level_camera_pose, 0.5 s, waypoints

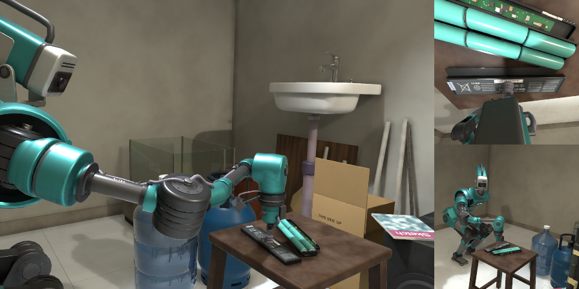R 136 362 826, 0 100 0, 63 0 -78, 0. Camera 836, 0 15 99, 100 -2 0
R534591456500600500563500422000

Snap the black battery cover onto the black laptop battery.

hold
